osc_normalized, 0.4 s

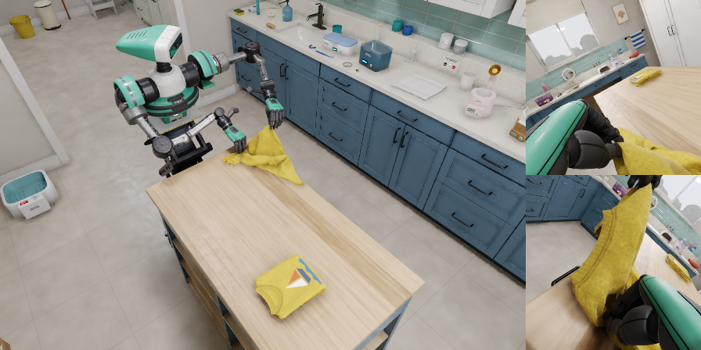R 403 179 16, 20 3 -98, 96 18 20, 0, tips 15 44 124, 22 53 126, 4 48 126, -13 47 122, -28 49 109. L 516 287 176, 35 -34 -87, -89 17 -42, 0, tips 15 -42 125, 21 -55 127, 4 -49 126, -13 -47 122, -27 -49 109. Base. Camera 1639 -553 1200, -59 41 -69, 60 80 -5

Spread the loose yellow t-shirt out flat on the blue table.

[0.011, -0.022, 0.120, 0.000, 0.000, 0.000, 1.00, 0.000, 0.000, 0.000, 0.000, 0.000, 0.000, 0.000, 0.000, 0.000, 0.000, 0.000, 0.000, 0.000, 0.000, 0.000, 0.000, 0.000, 0.000, 0.000, 0.000, 0.000, 1.00, 0.000, 0.000, 0.000, 0.000, 0.000, 0.000, 0.000, 0.000, 0.000, 0.000, 0.000, 0.000, 0.000, 0.000, 0.000, 0.000, 0.000, 0.000]
